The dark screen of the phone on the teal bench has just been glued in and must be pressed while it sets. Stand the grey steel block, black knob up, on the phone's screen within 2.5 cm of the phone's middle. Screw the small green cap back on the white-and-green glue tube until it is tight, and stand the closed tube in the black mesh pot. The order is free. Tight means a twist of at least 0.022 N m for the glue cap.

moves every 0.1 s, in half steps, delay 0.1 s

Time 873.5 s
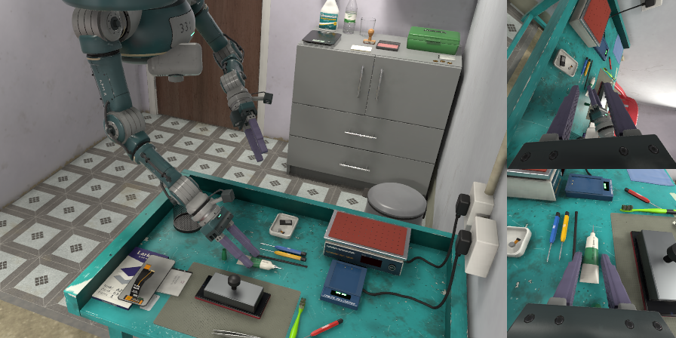C532 R509694465572563471463500407033e427626509 L513652521537557427517418445042e486617620

hold
R500500500502500501494
hold
hold
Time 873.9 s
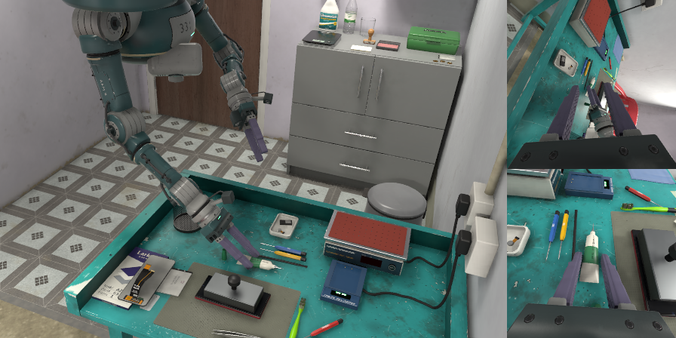C532 R509694465571564471463500407033e427626509 L513652521537557427517418445042e486617620

hold
hold
R500500500500500500494
hold
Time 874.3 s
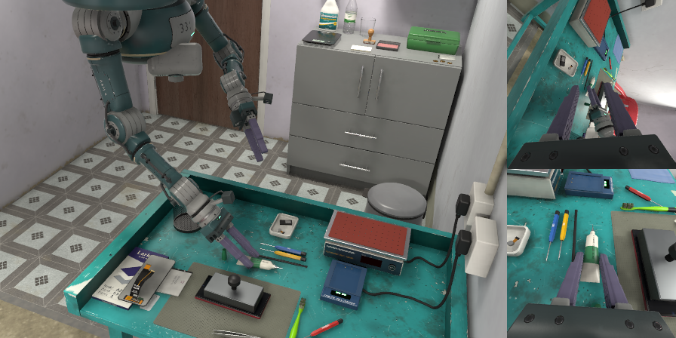C532 R509694465571564471463500407028e427626509 L513652521537557427517418445042e486617620

R500500500500500500494
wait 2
R502482501498498499500
R502458504500492497500
R501434514500484497500e461506506
R501420527500474497500
